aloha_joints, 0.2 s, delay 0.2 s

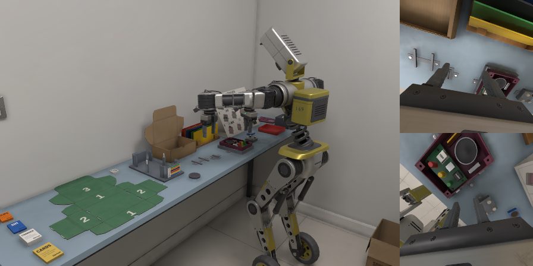R joints 80 7 -92 108 -101 90 25, 306 50 104, 0 1 -100, 97 -23 0, 32. L joints 93 70 -103 117 -94 80 62, 379 300 112, 0 0 -100, 26 -97 0, 76. Torso joints 395. Base. Camera -997 1488 727, 74 -60 -32, -63 -78 0
[1.624, 1.215, -1.801, 2.039, -1.640, 1.404, 1.088, 0.69, 1.397, 0.120, -1.606, 1.888, -1.758, 1.564, 0.437, 0.29, 0.395, 0.000, 0.000, 0.000]

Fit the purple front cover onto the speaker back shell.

[1.624, 1.214, -1.801, 2.040, -1.640, 1.405, 1.089, 0.69, 1.399, 0.440, -1.589, 1.984, -1.752, 1.543, 0.401, 0.36, 0.395, 0.000, 0.000, 0.000]
